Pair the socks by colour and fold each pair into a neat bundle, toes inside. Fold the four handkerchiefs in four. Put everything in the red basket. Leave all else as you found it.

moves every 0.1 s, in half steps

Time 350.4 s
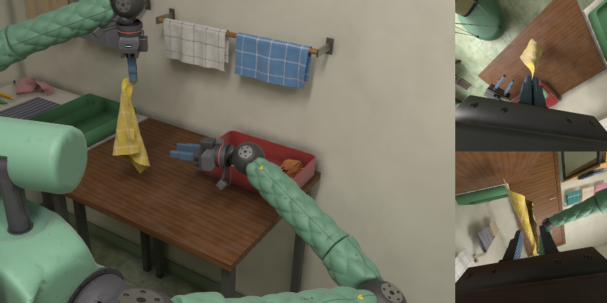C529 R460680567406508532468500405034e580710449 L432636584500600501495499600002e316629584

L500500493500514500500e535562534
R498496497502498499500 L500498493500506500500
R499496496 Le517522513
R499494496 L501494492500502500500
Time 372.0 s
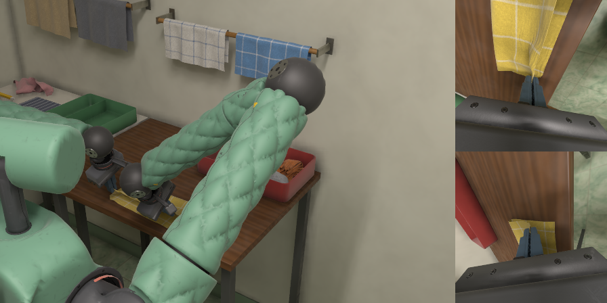C529 R459722550533580551456561434002e530598482 L411722578503593536445532423002e287652577

R493510487506500495500e478506524 L495514486
R495506494505500496500 L497508492
R499502496 L499502496502500499500
hold
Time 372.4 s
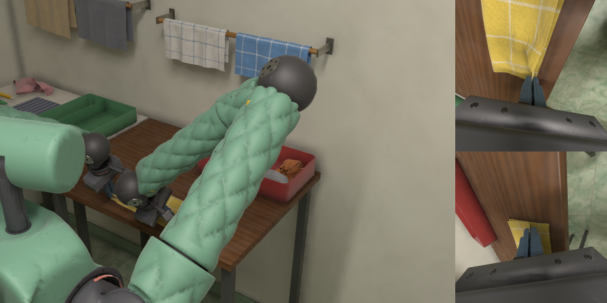C529 R458724548535577554458564436002e527598485 L410725576505593537445534423002e286654577

hold
hold
hold
R500496500 L504490505498500501500
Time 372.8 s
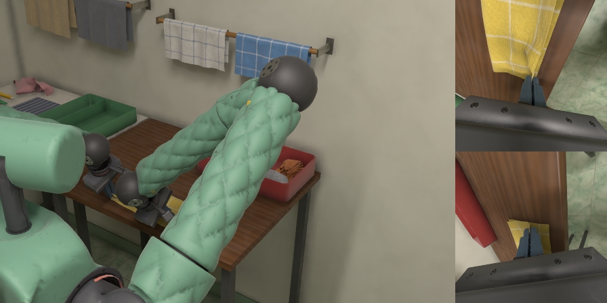C529 R458724548535577554458564435002e527598484 L410725576505592538445534424002e286654577

R502492499498500501500 L507480510497500502500
R503488500497500502500 L513470518495498504500
R504486502495500504500 L516466523494498505500
R505486506495500504500 L517464527494498505500e525474507
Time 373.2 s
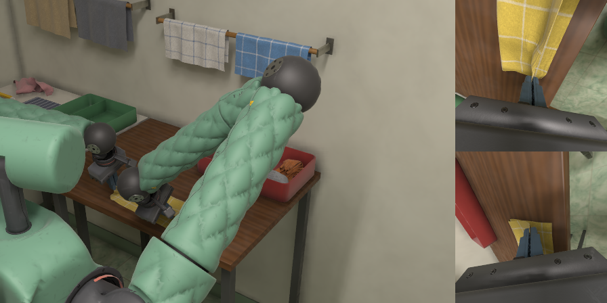C529 R459723549533579551457561434002e528597483 L413720581502594534445529422002e288651578

R506486508495500504500 L518466529494498505500e526476508
R507484507495500504500 L519468530494498505500
R507484507494500505500 L521472532492498506500
R509482513494500505500 L525472534492498506500
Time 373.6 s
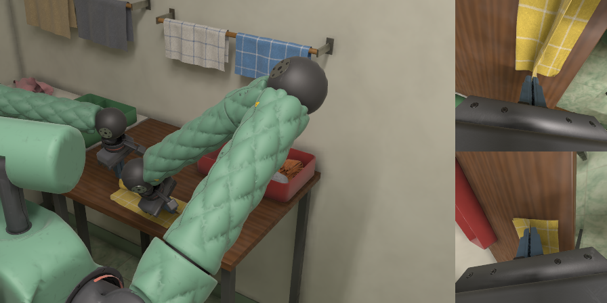C529 R460720551531582548455557431002e531597480 L417714588498596528445523419002e293647579

R512482516494500505500 L527474537492498506500
R514480519492500506500 L528476539492498506500
R513482518492500506500 L527478537490498507500e542482517
R512484516492500506500 L522480531490498507500e541482515
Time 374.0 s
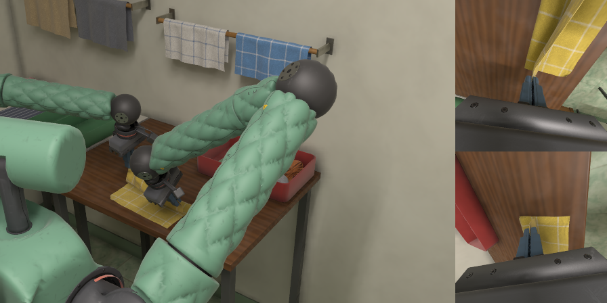C529 R463717556528586543453551428002e535597477 L423710596493598521445514417002e300643582

R508488511492500506500 L515484521494498505500
hold
R499496496500500500500 L499496498504500499500
R496502488505500496500e485498511 L487504482509502496500
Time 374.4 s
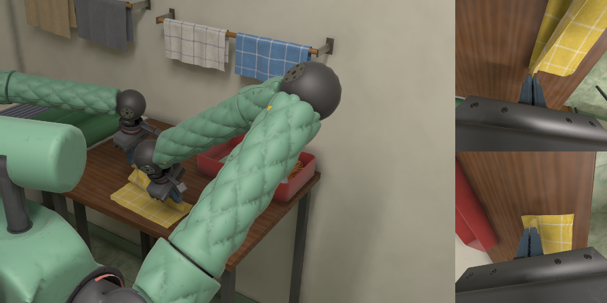C529 R463716557526587541452549427002e536598476 L424709597493598520446513417002e303641583

R493506480506500495500e482498513 L479510471511502495500
R490510475508500494500 L472516461513502493500
R490512475508500494500 L471520457513502493500
R491514477508500494500 L472522458514502492500
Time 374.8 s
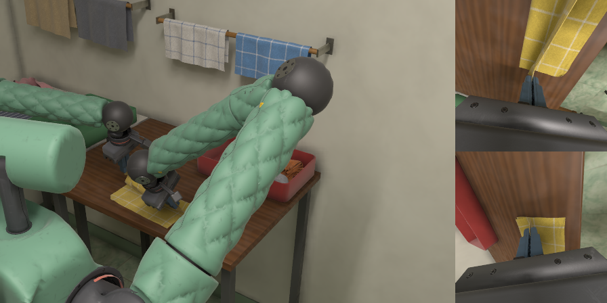C529 R461718553529584545454554429002e533596477 L419712591497596528445521419002e296645581

R493512480508500494500 L477522465511502492500
R494510482506500495500 L481520470510502493500
R495508484505500496500 L484518475508502494500e481514491
R496508488505500496500 L486518478509502496500
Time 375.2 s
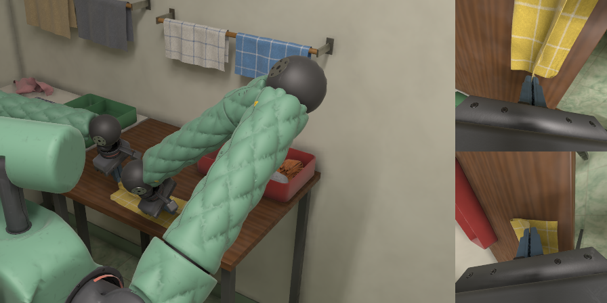C529 R460721550532581549456559432002e531596480 L415717585503594535445531422002e290649578

R496508488505502496500 L489516481508502497500
R496508488505500496500 L489518481508502497500
R496506488503500498500 L491518484506502495500
R499506491503500498500 L492520486506502495500
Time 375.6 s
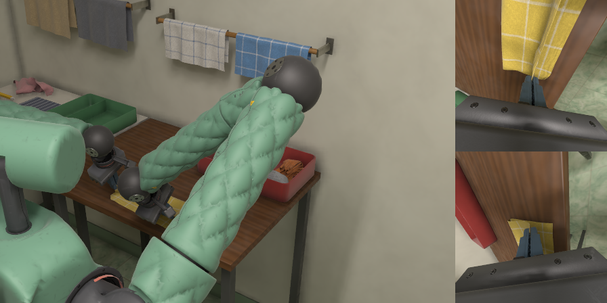C529 R459723548534579552457562434002e529597482 L413722581506592540445536425002e287652577

R499506491505500496500e487506517 L493520487508500497500
R498506494e486506515 L495516489508500497500
R499502496503500498500 L498508494505500496500
L498504497
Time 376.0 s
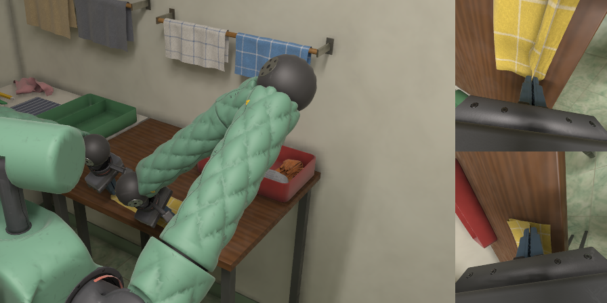C529 R459724548535577554458564436002e526597484 L412725580509590543446541426002e285655577

hold
R502498496 L500498497
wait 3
R499498496500500500518 L500496497500500500518
R497498492 L502496496
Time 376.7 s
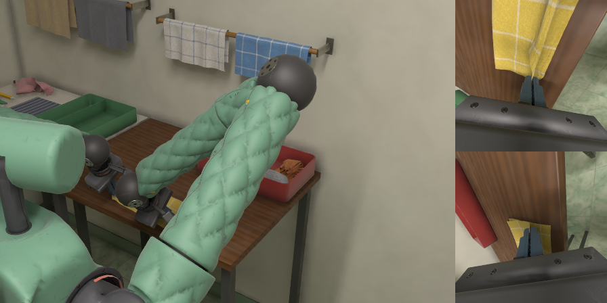C529 R459725547535577554458564436002e526597484 L412725580509590543446540426002e285655576

R497496492 L504498495
R497496492
hold
hold
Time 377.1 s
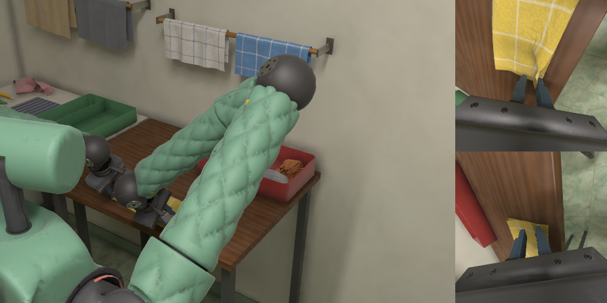C529 R458724546535577553458564435020e526597484 L412725580509590543446540426020e286655577

L500496497
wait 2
R498498494 L498496494500500503500
R495496489500500503500 L495494489497500502500
R490494483497500502500 L492490486495500504500
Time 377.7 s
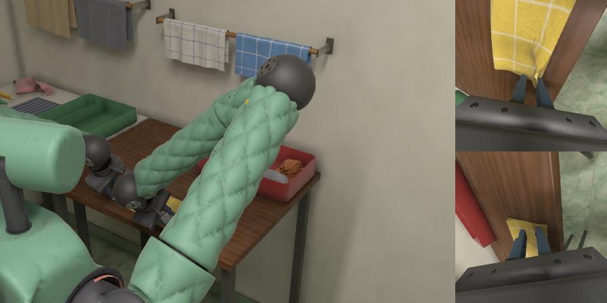C529 R458724546535577553458564435020e526597484 L412725579508590542445539426020e286654577

R489492478495500504500 L491486484494498505500
R488488479494500505500 L491482484494498505500
R490486483490500507500e507496490 L491480484491498504500
R491480484489500508500 L489478485486498505500
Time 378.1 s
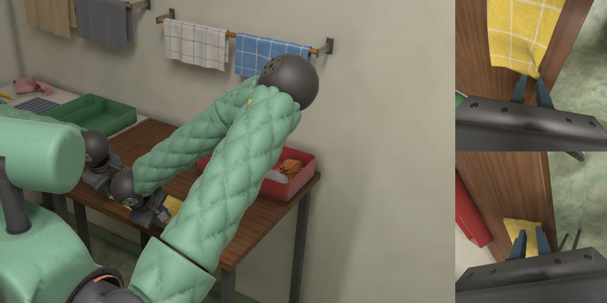C529 R455723542532581549456559432020e527596482 L410722576505593537445534423020e285653576

R491476484487500509500 L488474487485498506500
R494470485485500511500 L485468489485498506500e491490491
R493466487484500512500 L485462493485498503500e489492488
R495464494484500512500 L486458501484498502500e481498487
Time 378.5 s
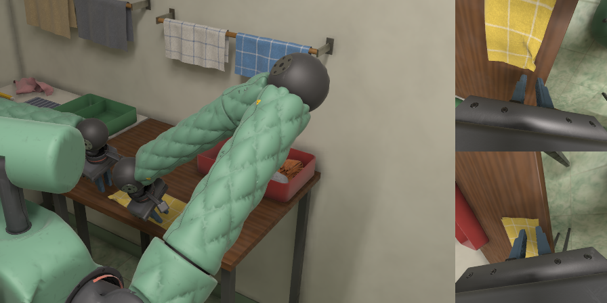C529 R454718540527587542452550428020e532594476 L407717574501596528445524420020e282651574

R496464498481500511500 L483456507484498499500e478506484
R498462501481500511500 L482454516486498498500e470510482
R499458506482500513500 L481450521485500496500e473506480
R500454510482500513500 L478442531485500496500
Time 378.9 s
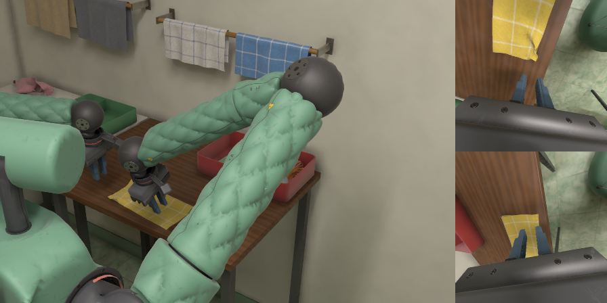C529 R453710540519594529449534421020e538594471 L403708577502599516446515417020e276652570

R499454513482500513500 L476440535485500496500
R501460512484500509500 L479450532489498498500
R501468509487500507500 L484462526492498499500
R501482504e504508505 L492478513496500501500
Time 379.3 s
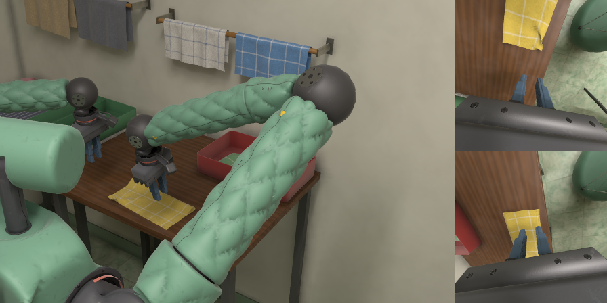C529 R453702543512598518447521418020e543597469 L399698584504600507447508415020e272654567

Re499504506
hold
hold
R500498500500496500530 L502492506506500495515
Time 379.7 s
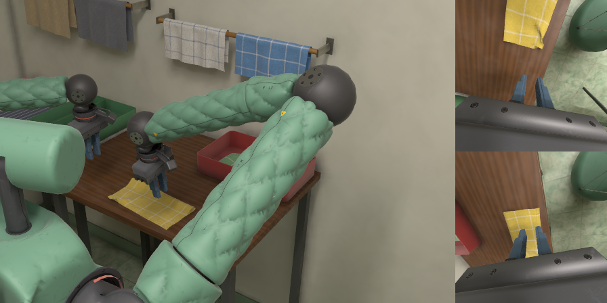C529 R453701543511598517446521418020e542597468 L398697585504600506447507416020e272654566

R498500504498490501500 L502488516513500491500
R496500508498482501500 L501484529521500488500
R493500510498476501500 L504482536525500484500
R494500512498474501500 L506480543529500482500
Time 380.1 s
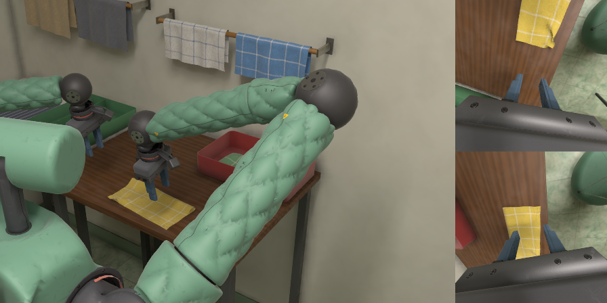C529 R452702545509598517456519412050e544600470 L399694591512597519448523418035e268657564

R494502512497476502500 L506480543530500481500
R494502512497476502500e504524522 L508480541532500482500
R492502513497476500500 L509480540532500482500
R492502513497474500500 L510478542530500481500
